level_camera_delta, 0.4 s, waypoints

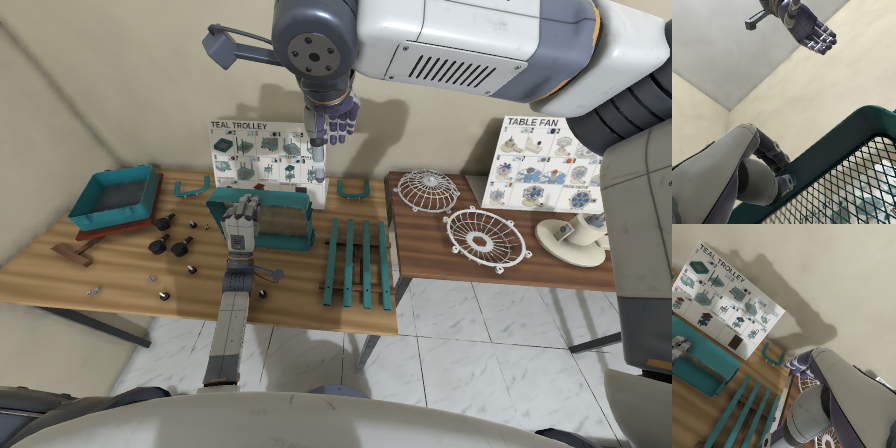R -21 222 354, 0 100 0, 8 0 100, 96, tips 15 -12 123, 21 106 124, 4 106 125, -13 107 122, -28 104 102. L -220 419 443, 7 -13 99, -5 99 14, 0, tips 15 -39 124, 20 -53 125, 4 -52 125, -10 -43 56, -22 -42 51. Base. Head 5 49. Camera 619, 0 76 65, 100 0 0

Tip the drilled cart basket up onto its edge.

R500500500 L500500500499500500530t500518500i500484500m501483500r500501503l500501503 E504501
